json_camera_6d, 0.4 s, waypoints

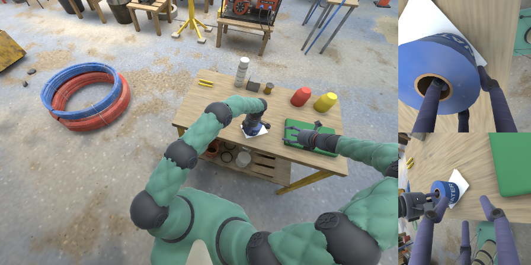R 491 8 878, -28 -16 95, 94 15 31, 61. L 311 -17 1022, 2 49 87, -1 87 -49, 47. Camera 1766, 0 -51 -86
{"right": {"position": [0.491, 0.008, 0.878], "rotation": [0.188, -0.976, -0.113, 0.941, 0.146, 0.306], "gripper": 0.061}, "left": {"position": [0.311, -0.017, 1.022], "rotation": [1.000, -0.005, -0.024, -0.008, 0.871, -0.492], "gripper": 0.047}}

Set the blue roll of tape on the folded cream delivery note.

{"right": {"position": [0.491, 0.008, 0.878], "rotation": [0.188, -0.976, -0.113, 0.941, 0.146, 0.306], "gripper": 0.061}, "left": {"position": [0.311, -0.026, 1.007], "rotation": [1.000, -0.005, -0.025, -0.008, 0.870, -0.492], "gripper": 0.054}}
